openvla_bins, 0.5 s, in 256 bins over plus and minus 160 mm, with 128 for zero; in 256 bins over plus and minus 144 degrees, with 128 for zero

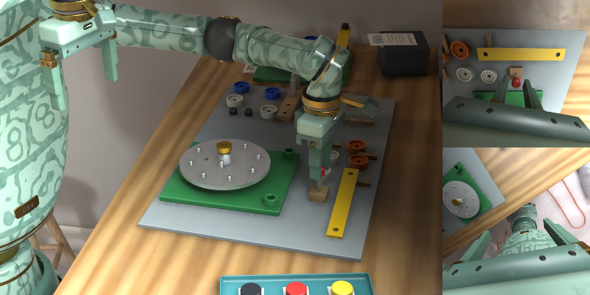R -215 -95 1163, 4 86 51, -57 44 -70, 110. L 180 37 1344, 4 86 50, -49 46 -74, 30. Base. Camera 794, -4 -86 -51

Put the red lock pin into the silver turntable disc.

128 128 128 128 128 128 255 127 118 122 128 128 128 23 128 128 128
